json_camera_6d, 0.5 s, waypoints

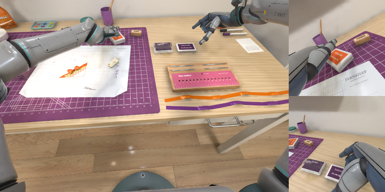R 232 -272 600, -64 49 59, -9 -81 58, 65, tips 15 -10 122, 15 104 118, 6 36 87, -9 31 79, -18 32 70. L -157 -265 707, 19 33 92, 12 93 -36, 26, tips 55 -104 74, 26 -140 93, 4 -151 96, -17 -141 93, -40 -121 81. Camera 1191, 0 -59 -81
{"right": {"position": [0.232, -0.272, 0.600], "rotation": [-0.764, -0.322, -0.559, -0.085, -0.808, 0.582], "gripper": 0.065, "thumb": [0.015, -0.010, 0.122], "index": [0.015, 0.104, 0.118], "middle": [0.006, 0.036, 0.087], "ring": [-0.009, 0.031, 0.079], "little": [-0.018, 0.032, 0.070]}, "left": {"position": [-0.157, -0.265, 0.707], "rotation": [0.973, -0.183, -0.138, 0.123, 0.926, -0.356], "gripper": 0.026, "thumb": [0.055, -0.104, 0.074], "index": [0.026, -0.140, 0.093], "middle": [0.004, -0.151, 0.096], "ring": [-0.017, -0.141, 0.093], "little": [-0.040, -0.121, 0.081]}}

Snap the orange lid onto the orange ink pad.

{"right": {"position": [0.232, -0.272, 0.600], "rotation": [-0.764, -0.322, -0.559, -0.085, -0.809, 0.582], "gripper": 0.065, "thumb": [0.015, -0.010, 0.122], "index": [0.015, 0.103, 0.119], "middle": [0.006, 0.036, 0.086], "ring": [-0.009, 0.031, 0.078], "little": [-0.018, 0.032, 0.070]}, "left": {"position": [-0.150, -0.238, 0.726], "rotation": [0.999, 0.031, -0.019, -0.035, 0.945, -0.325], "gripper": 0.026, "thumb": [0.055, -0.104, 0.074], "index": [0.027, -0.140, 0.093], "middle": [0.004, -0.151, 0.096], "ring": [-0.017, -0.142, 0.092], "little": [-0.040, -0.120, 0.080]}}
